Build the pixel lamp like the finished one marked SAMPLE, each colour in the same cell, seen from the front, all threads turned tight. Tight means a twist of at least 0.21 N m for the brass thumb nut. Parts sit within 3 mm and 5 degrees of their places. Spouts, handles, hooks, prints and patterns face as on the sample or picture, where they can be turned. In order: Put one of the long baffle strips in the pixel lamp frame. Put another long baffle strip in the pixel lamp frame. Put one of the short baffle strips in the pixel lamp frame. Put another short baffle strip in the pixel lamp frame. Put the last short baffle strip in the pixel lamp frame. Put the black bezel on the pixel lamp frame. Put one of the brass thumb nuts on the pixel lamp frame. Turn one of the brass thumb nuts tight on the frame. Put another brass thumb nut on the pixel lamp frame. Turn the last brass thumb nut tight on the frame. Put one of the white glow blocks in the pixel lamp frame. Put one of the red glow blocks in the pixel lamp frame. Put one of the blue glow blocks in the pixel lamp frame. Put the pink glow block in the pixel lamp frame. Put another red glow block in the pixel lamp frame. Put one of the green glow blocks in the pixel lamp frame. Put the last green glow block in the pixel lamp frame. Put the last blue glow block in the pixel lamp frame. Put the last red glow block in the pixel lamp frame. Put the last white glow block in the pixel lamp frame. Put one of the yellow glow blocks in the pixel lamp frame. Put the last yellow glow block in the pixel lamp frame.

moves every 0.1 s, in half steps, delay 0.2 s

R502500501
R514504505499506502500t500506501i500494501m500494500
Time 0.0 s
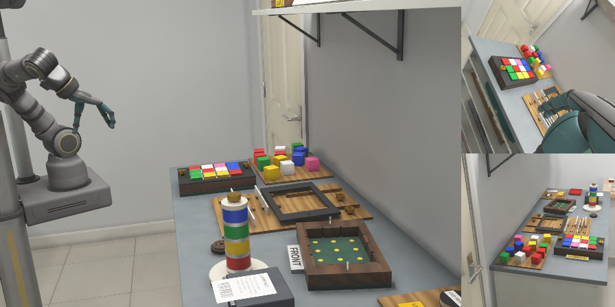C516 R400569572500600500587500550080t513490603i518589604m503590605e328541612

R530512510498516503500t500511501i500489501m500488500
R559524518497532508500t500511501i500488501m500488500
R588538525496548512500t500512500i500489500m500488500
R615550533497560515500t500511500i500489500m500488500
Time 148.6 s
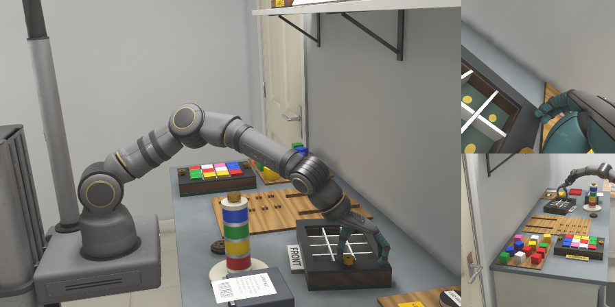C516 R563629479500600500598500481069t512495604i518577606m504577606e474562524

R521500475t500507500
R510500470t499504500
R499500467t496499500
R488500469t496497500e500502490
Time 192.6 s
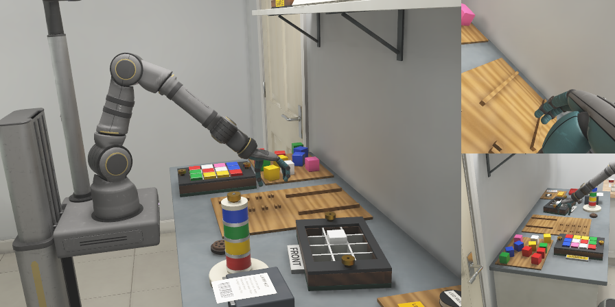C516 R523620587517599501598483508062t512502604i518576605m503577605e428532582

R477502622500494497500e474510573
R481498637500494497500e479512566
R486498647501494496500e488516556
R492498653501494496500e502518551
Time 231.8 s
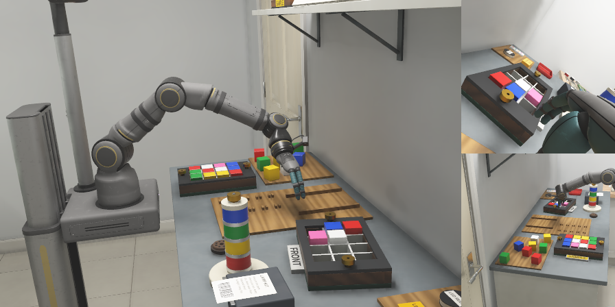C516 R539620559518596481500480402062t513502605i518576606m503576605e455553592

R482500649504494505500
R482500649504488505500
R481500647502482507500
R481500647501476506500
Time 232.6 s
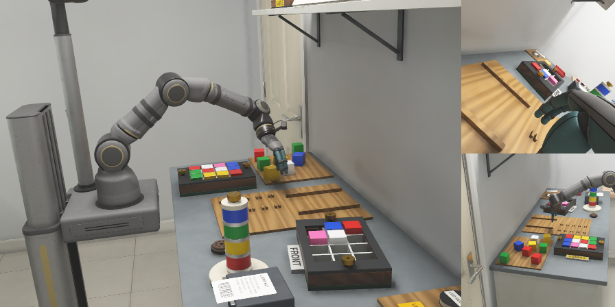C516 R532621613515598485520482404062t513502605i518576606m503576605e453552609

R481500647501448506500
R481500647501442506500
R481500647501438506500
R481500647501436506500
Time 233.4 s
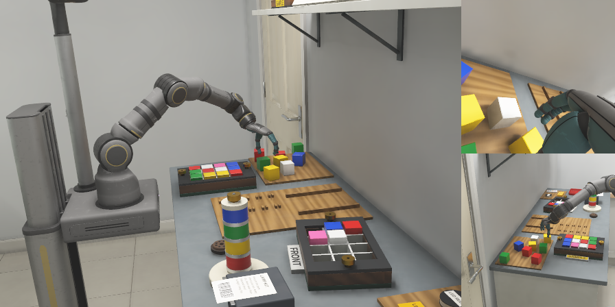C516 R525621667514599495578485439062t513502605i518576606m503576605e450554624

R483500644498436503500
R483504637498440503500
R484510623498446503500
R490522587499462502500
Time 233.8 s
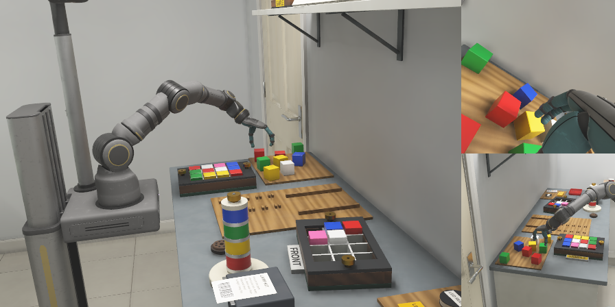C516 R522621694513599498596487474062t513502605i518576606m503576605e449561632

R495530551500476500500
R500524520
hold
hold
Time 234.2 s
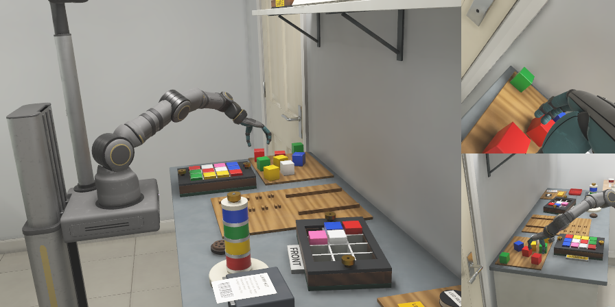C516 R520625709512599499599488496062t513502605i518576606m503576605e449570639

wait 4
R501498496
hold
hold
hold
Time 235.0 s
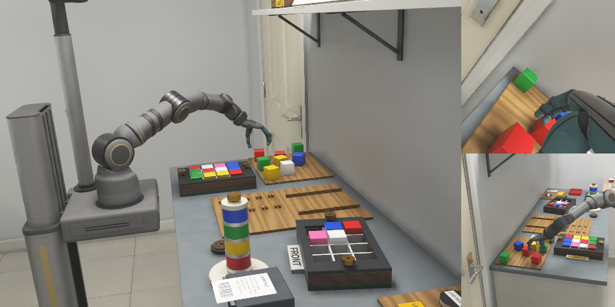C516 R520626709513599500599487496062t513502605i518576606m503576605e449571640

R501514498t500503500i500499500m500497500
R501530498t500505500i500497500m500495500
R501538498t500505500m500495500
R500534497t500505500i500497500m500495500
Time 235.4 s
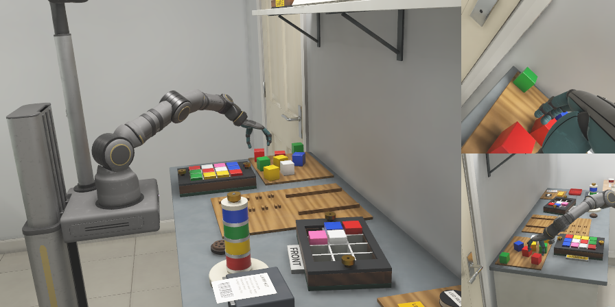C516 R520627709513599500599487496060t513503605i518576606m503575605e449571640

R500522497t500504500i500497500m500495500
Rt500504500i500497500m500495500
Rt500504500i500497500m500495500
Rt500504500i500496500m500495500
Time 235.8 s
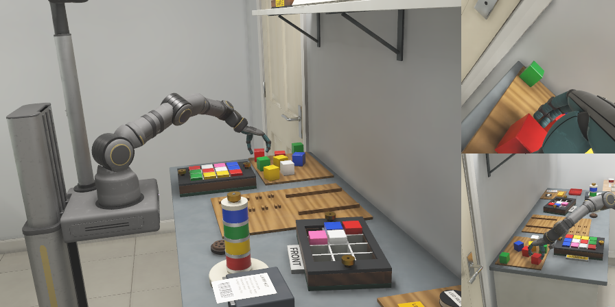C516 R520633709512599500599487496049t513509605i518572606m504569605e450573640

Rt500504500m500495500
Rt500504500i500496500m500495500
Rt500499500i500495500m500499500
hold
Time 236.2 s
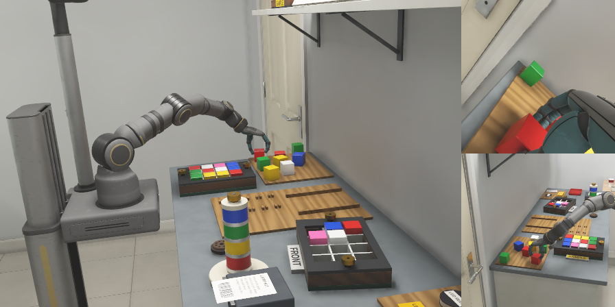C516 R520633709513599500599487496041t513512605i518568606m504564606e450573640

Ri500494500m500501500
Ri500493500
hold
Rt500506499i500497499m500497499
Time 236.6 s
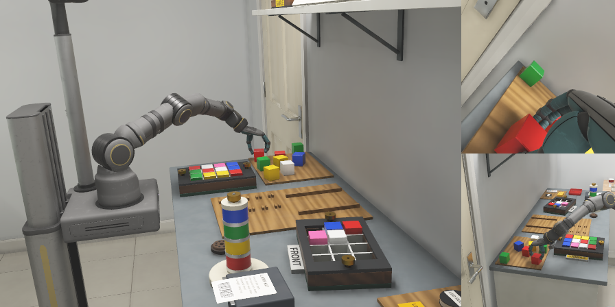C516 R520633709513599500599487496040t513511605i517563606m503564606e450573640

Rt501513499i500495499m500495499
R501498498t501517498i500493498m500494499
R501488498t501515498i500491498m500496499
R501478498t501515498i500489498m500494499
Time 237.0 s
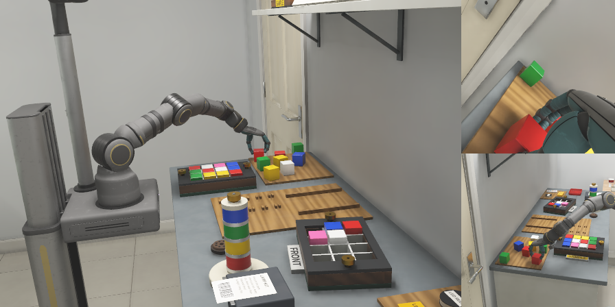C516 R520633709513599500599487496037t513512604i518561606m503562605e450573640

R500460497
R500446497
R500428497
R501420498
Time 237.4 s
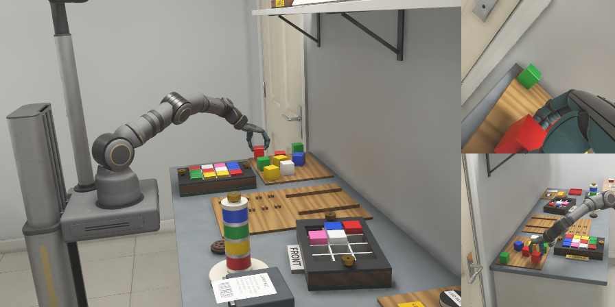C516 R520629709513599500599487496036t513512605i518561606m503561605e450572640

R501430498
R501448498
R498470499
hold
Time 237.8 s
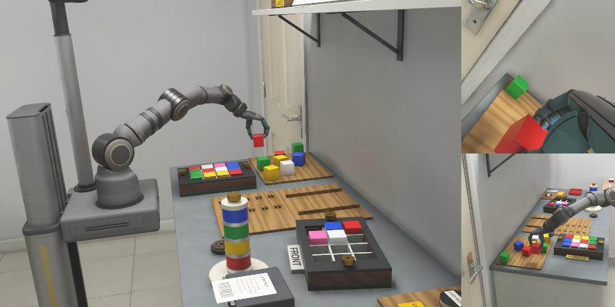C516 R520616709513599500599487496036t513512605i518561606m503561606e449569639

hold
hold
B500499500
B500491500
B500476500
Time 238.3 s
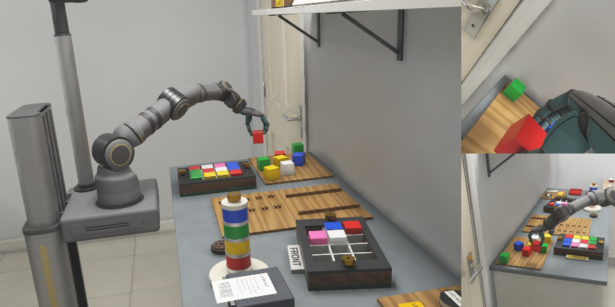C516 R520614709513599500599487496036t513512605i518561606m503561606e448568639

R503496492502502501500 B500460500
B500448499
B500444499
R497500500 B500448500
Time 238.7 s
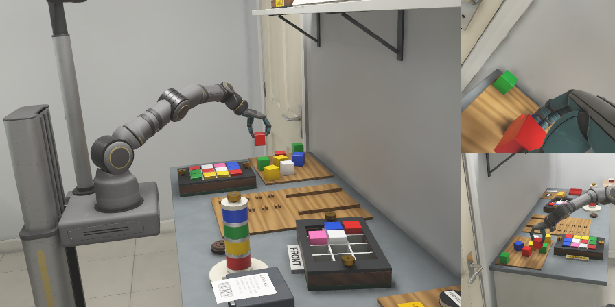C516 R522614698512599500599488496036t513512605i518561606m503561606e449568631

B500458500
B500473500
hold
hold
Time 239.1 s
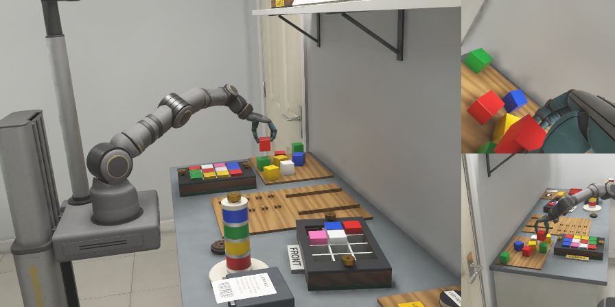C516 R525614678512599500599488495036t513512605i518561606m503561606e453568611

hold
hold
hold
hold
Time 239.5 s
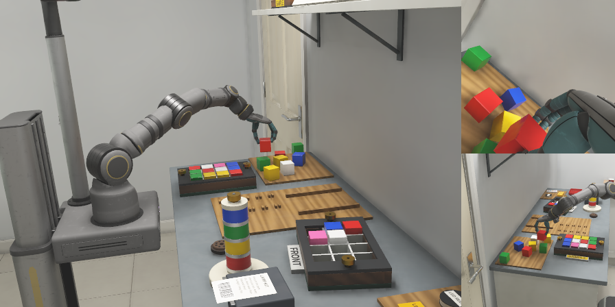C516 R525614678512599500599488495036t513512605i518561606m503561606e453568608

hold
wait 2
Re491494506
hold
Re484492511
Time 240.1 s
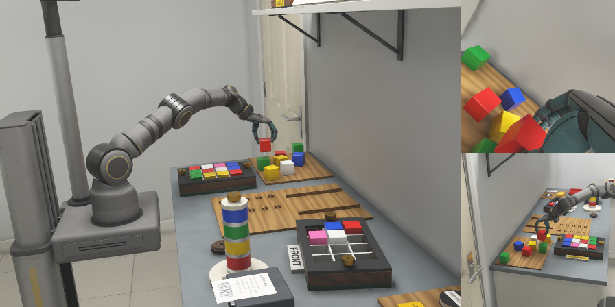C516 R525614677512599500599488495036t513512605i518561606m503561606e453568608

hold
hold
hold
R504498481495496496500
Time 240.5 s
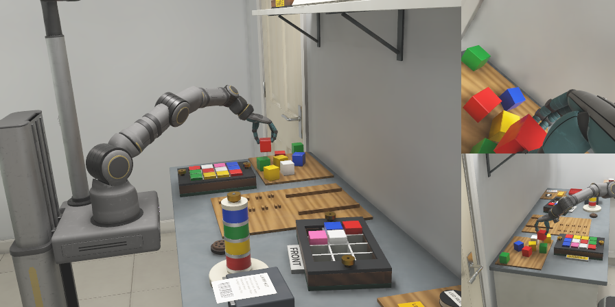C516 R525614677512599500599488495036t513512605i518561606m503561606e451567610

R508498459490494493500t502516497i499490497
R511498424483488485500
R516498397480486483500
R518498371480484480500
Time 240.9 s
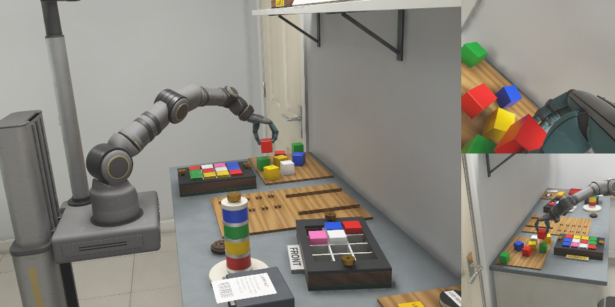C516 R526614673515599497599485498036t513512605i518561606m503561606e451564608

R521498357481484481500
R522500349487484483500
R523502348489488487500
R526502347494490491500
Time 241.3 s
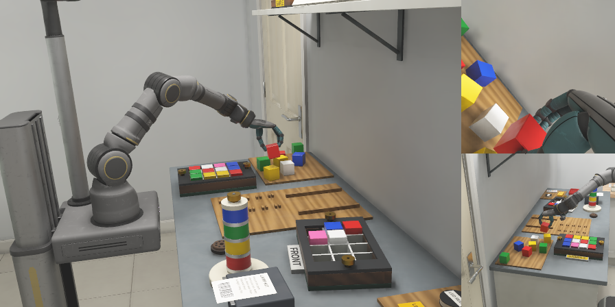C516 R530613651528595487596473511036t514512605i518561605m503561605e448549595

R524500349498494493500
R526500347501496496500
R524500349503498500500
R527500349506500502500
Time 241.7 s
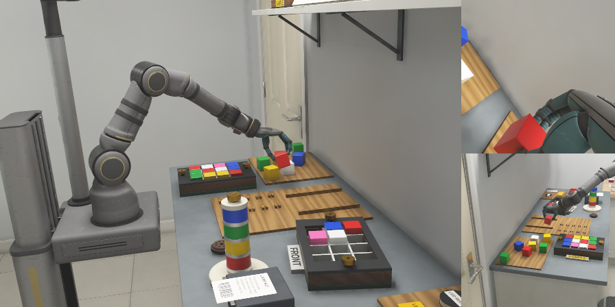C516 R535614624535593486593468517036t514512605i518561605m503561605e441539583

R527500349508504503500t500515497i499491498m501495498
R527498349509506504500
R527500349511506506500
R528498347510506507500
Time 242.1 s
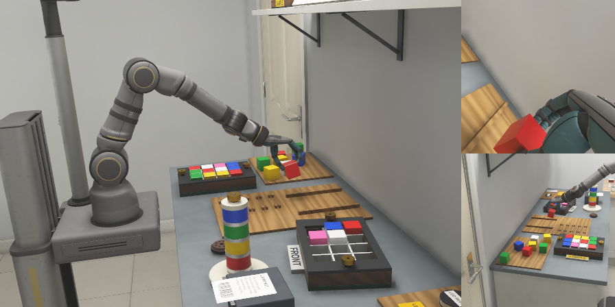C516 R539614597534593490593468516036t514512604i517561605m504561605e437536574

R528500347511508508500
R527498349511508508500
R527500349511508508500
R528498347511506508500
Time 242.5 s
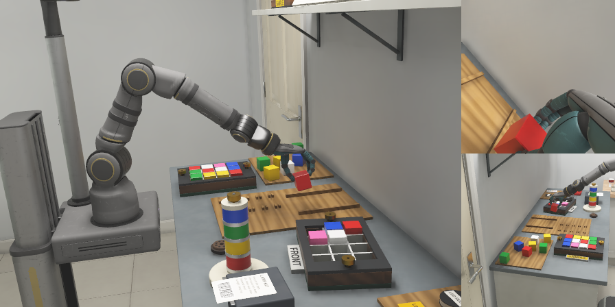C516 R544614571530595495595471510036t514512604i517561605m504561605e438536565

R530498348510506507500t499516498
R529498350508506509500
R529498350506506509500
R529498350503506510500
